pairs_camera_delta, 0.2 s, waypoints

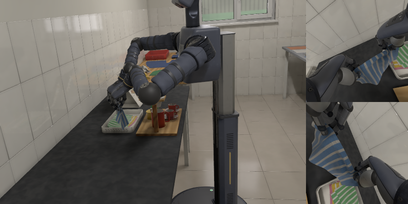R -220 8 1712, 1 89 45, -89 21 -41, 0, tips 16 45 122, 23 56 125, 6 55 125, -10 43 56, -22 42 51. L -175 28 1555, 8 89 44, 100 -9 2, 0, tips 18 -47 121, 24 -59 126, 4 -56 125, -10 -43 56, -22 -42 51. Base. Camera 706, -8 -95 -31

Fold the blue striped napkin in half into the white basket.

R: position x=+0 y=+0 z=+0 rotation rx=+0.1 ry=+0.0 rz=+0.0 thumb thumb_x=+2 thumb_y=+24 thumb_z=-12 index index_x=-3 index_y=-16 index_z=-7 middle middle_x=-1 middle_y=-13 middle_z=-7 ring ring_x=-1 ring_y=+0 ring_z=+0 little little_x=+1 little_y=-1 little_z=+1 | L: position x=+0 y=+0 z=-1 rotation rx=+0.1 ry=+0.0 rz=+0.1 thumb thumb_x=+2 thumb_y=-21 thumb_z=-11 index index_x=-4 index_y=+17 index_z=-7 middle middle_x=+1 middle_y=+14 middle_z=-8 ring ring_x=+0 ring_y=+0 ring_z=+0 little little_x=+1 little_y=+1 little_z=+0 | base forward=+0 left=+0 turn_left=-6.1
